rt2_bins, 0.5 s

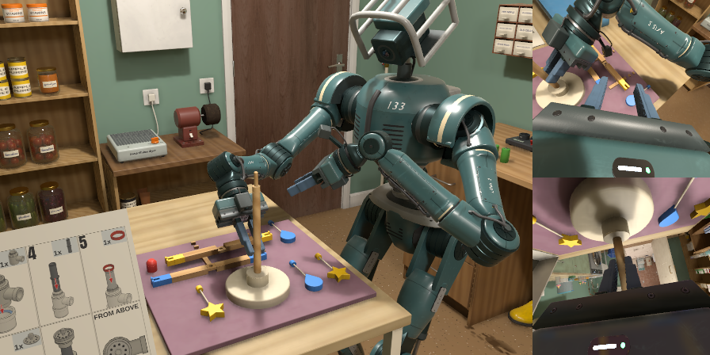R 605 125 109, 12 78 -61, -99 15 0, 14. L 442 61 190, 49 -67 -56, -82 -57 -4, 47. Base. Camera 1115 916 639, -53 -77 -36, -82 57 -1

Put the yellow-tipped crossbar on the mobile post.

0 128 128 128 128 128 128 163 128 128 128 128 128 128 146 128 128 128
